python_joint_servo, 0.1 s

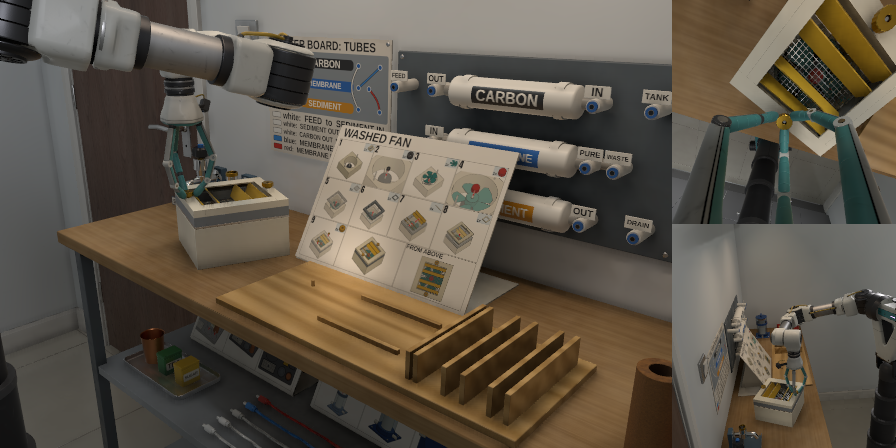R joints 70 42 -75 102 -104 95 -2, 474 -121 140, 0 0 -100, -50 -87 0, 20, tips 0 -16 199, 14 9 199, -14 9 199. Torso joints 478. Base. Camera -600 -951 513, 86 39 -32, 41 -91 -1
arm.servo_j([1.229, 0.734, -1.307, 1.788, -1.813, 1.651, -0.038])
arm.gripper.move(0.020)
arm.move_thumb(0.000, -0.016, 0.199)
arm.move_index(0.014, 0.009, 0.199)
arm.move_middle(-0.014, 0.009, 0.199)
torso.move(0.478)
base.move(0.000, 0.000, 0.000)

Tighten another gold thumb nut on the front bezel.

arm.servo_j([1.198, 0.733, -1.264, 1.793, -1.832, 1.673, 0.583])
arm.gripper.move(0.005)
arm.move_thumb(0.000, -0.005, 0.196)
arm.move_index(0.000, 0.000, 0.194)
arm.move_middle(-0.002, 0.001, 0.195)
